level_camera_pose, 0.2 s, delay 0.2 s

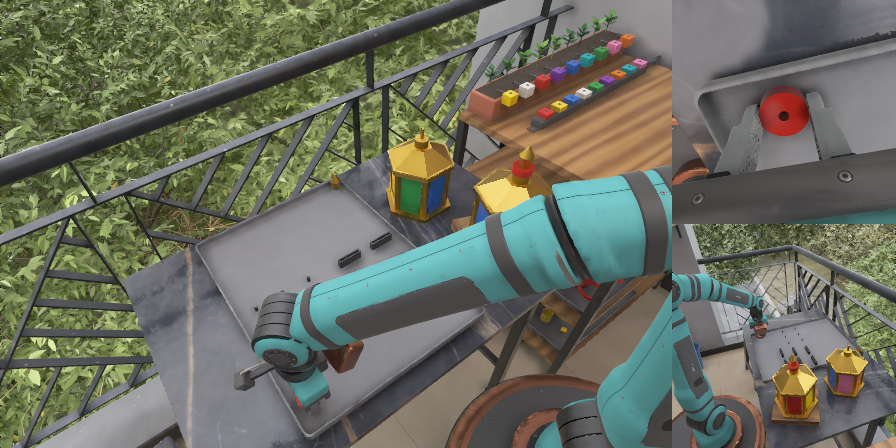R -107 739 313, 0 100 0, -55 0 83, 39. Camera 1479, -5 71 71, 100 8 0
R473685328500600500445500583039

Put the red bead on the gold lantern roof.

R474675330500600500445500583033
